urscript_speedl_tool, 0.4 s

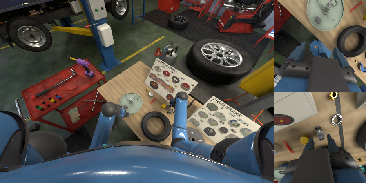R 311 824 334, 0 100 -1, 58 -1 -82, 47. L -113 672 238, 10 96 24, 97 -5 -22, 94. Base. Camera 892, 0 85 53, 100 0 0

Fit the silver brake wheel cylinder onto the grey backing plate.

speedl(in_tool([0.000, -0.005, -0.004, -0.05, 0.00, 0.65]), a=5) # right
rq_move(22) # right
speedl(in_tool([0.000, 0.000, 0.000, 0.00, 0.00, 0.00]), a=5) # left
rq_move(0) # left
set_base([0.000, 0.000, 0.000])
